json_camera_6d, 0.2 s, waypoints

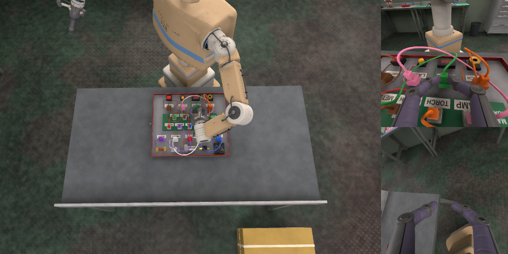R -594 -477 1402, -43 65 62, -8 -72 69, 27, tips 0 -22 146, 0 22 146. L 34 -106 1521, -11 -63 77, 99 -12 4, 7, tips 0 12 145, 0 -12 145. Base. Camera 1437, 0 -34 -94
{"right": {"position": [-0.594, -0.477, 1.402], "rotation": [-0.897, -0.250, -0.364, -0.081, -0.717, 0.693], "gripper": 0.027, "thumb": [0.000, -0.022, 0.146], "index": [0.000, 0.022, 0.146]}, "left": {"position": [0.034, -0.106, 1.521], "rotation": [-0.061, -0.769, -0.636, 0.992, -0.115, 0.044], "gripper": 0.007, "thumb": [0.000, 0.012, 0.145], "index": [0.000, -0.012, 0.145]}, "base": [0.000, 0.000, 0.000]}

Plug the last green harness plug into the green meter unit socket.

{"right": {"position": [-0.594, -0.477, 1.402], "rotation": [-0.896, -0.244, -0.371, -0.091, -0.716, 0.692], "gripper": 0.027, "thumb": [0.000, -0.022, 0.146], "index": [0.000, 0.022, 0.146]}, "left": {"position": [0.036, -0.106, 1.520], "rotation": [-0.060, -0.774, -0.631, 0.992, -0.116, 0.048], "gripper": 0.039, "thumb": [0.000, 0.034, 0.146], "index": [0.000, -0.033, 0.146]}, "base": [-0.001, 0.000, 0.000]}
